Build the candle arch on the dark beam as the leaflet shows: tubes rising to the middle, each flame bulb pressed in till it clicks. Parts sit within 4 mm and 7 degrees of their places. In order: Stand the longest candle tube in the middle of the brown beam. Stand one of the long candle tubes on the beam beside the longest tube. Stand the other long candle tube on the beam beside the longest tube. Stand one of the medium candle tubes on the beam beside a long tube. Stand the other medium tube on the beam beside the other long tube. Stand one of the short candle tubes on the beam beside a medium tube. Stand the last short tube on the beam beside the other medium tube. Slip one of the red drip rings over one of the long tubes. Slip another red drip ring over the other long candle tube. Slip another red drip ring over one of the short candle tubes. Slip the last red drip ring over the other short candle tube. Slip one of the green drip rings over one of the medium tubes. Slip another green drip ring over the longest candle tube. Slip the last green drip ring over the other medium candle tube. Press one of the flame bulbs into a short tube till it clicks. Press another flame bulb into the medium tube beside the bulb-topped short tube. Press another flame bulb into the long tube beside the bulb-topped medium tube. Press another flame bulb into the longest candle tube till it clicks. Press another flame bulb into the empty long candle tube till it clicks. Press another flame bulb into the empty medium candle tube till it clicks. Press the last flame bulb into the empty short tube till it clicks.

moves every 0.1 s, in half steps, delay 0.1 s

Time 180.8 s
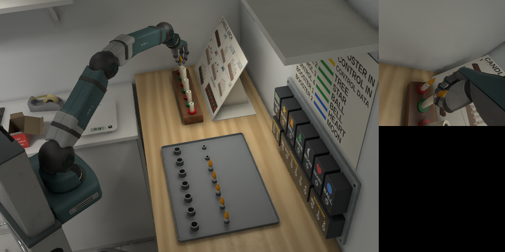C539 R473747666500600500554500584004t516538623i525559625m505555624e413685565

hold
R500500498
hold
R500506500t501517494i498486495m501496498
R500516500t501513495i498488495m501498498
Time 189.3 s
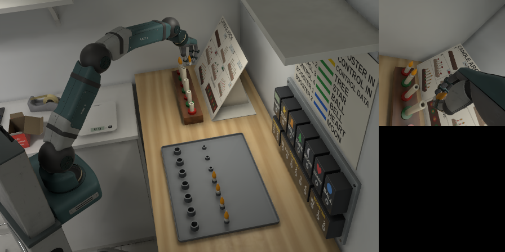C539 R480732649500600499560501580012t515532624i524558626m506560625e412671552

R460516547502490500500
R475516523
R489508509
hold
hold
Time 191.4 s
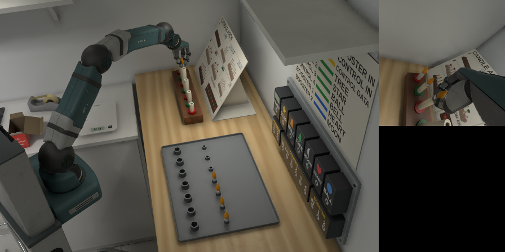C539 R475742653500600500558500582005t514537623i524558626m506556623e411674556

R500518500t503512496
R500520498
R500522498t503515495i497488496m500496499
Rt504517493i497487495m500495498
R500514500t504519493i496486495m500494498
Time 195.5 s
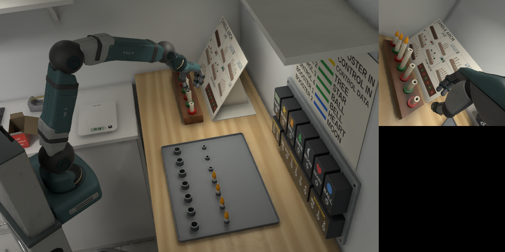C539 R487734590500600500581500558026t515526624i524567625m506567625e399650521

R524524390500520500500
R524526390500522500500
R523528392500522500500
R523528392498522500500
R522528392498522500500
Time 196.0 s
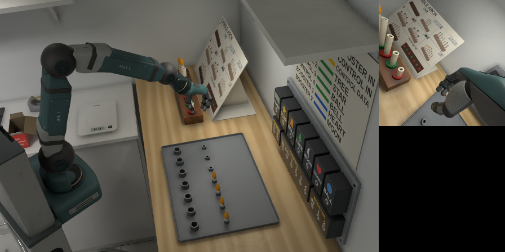C539 R492741563500600501591499541026t515526624i524567625m506567625e396648514

R522530390498522500500
R522530390498524500500
R523530392498524500500
R524532390498524500500
R522534390498524500500
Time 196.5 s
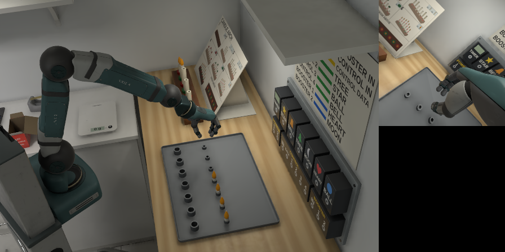C539 R497749536500600501598500521026t515526624i524567625m506567625e398649509

R522536392498524500500
R521538396498522500500
R517538411498518500500
R512534437500512500500
R506524465500508500500
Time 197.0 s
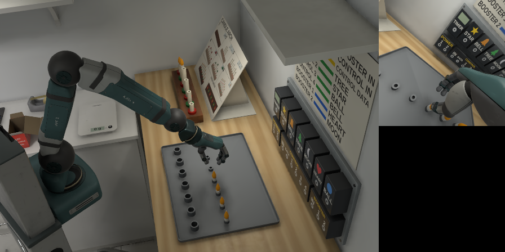C539 R502759512500600500600500503026t515526624i524567625m506567625e404651505

R502512484
hold
R500500496
hold
hold
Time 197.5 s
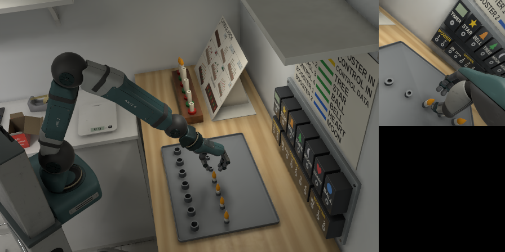C539 R502760511500600500600500502026t515526624i524567625m506567625e406651505

R500522500
R500546500t500504500i500495500m500495500
R502558500
R500554500t500504500i500494500m500495500
R498534500t500503500i500494500m500495500
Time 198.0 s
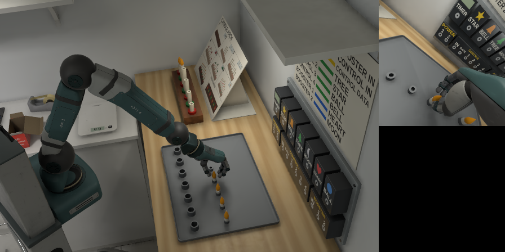C539 R502771511500600500600500502017t516530624i524563626m506563625e413654505

Rt500503500i500494500m500495500
Rt499503500m500495500
Rt499503500
R500496500t500501500m500500499
R500482500
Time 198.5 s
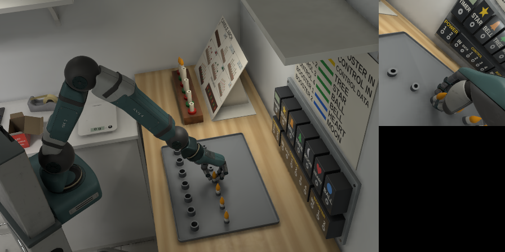C539 R502772511500600500600500502010t515532624i524558626m506557625e413655505

R499466506500498500500t501500500
R497450524500494500500t501501499i499497499m500499500
R492442547500490500500
R487442571500484500500
R483446591500480500500t500502500
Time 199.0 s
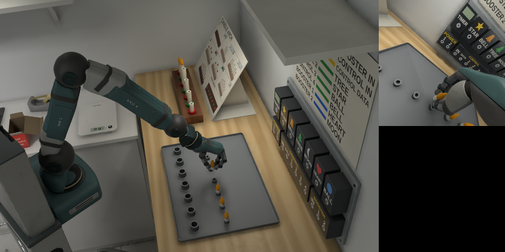C539 R500760520500600500600500510010t515532624i524557626m506557625e404651507

R481452600500478500500
R481454606500476500500
R480458608500476500500
R480460610500476500500
R480462608502478500500
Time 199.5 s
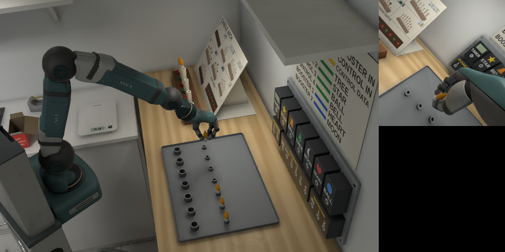C539 R496748546501600499595500531010t515532624i524557626m506557625e398649511

R478462610502478502500
R478464612500478502500
R478466612500476500500
R478468612502478500500
R476468614502478500500
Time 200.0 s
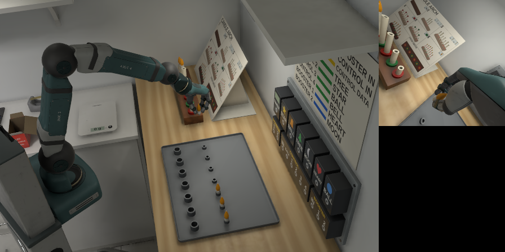C539 R490738576500600500586500551010t515532624i524557626m506557625e397649517

R476468612502480500500
R478470612502480500500
R478472612502480500500
R476474612500480500500
R476474612500482500500
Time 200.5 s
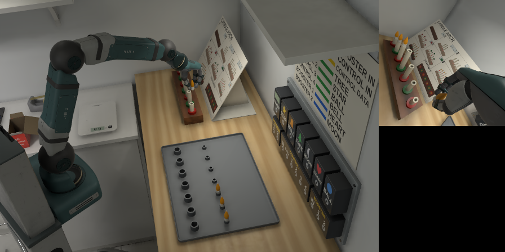C539 R485730604500600499575500566010t515532624i524557626m506557625e401652526

R476476612502482500500
R478480612502484500500
R478484612502484500500
R477492608502484500500
R477500600502486498500
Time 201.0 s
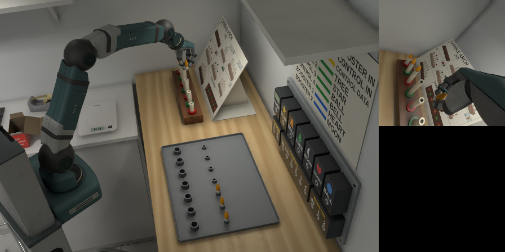C539 R479726632500600499565501576010t515532624i524557626m506557625e406660540

R483510572502490498500
R491518543
R496514518502498500500
hold
hold
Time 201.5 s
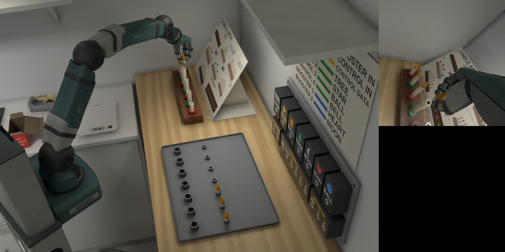C539 R478729641500600500562500578010t515532624i524557626m506557625e408665547

R498500500
R500502500
R500510500
R500520498
R500524498
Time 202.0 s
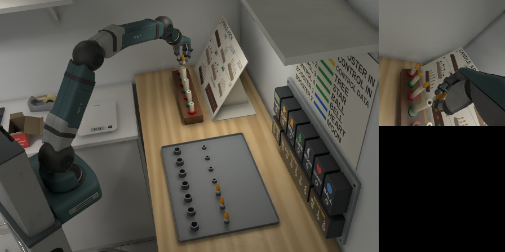C539 R478731640500600500562500578010t515532624i524557626m506557625e408665547

R500524498
R500520500
R500516500
R500510500
hold
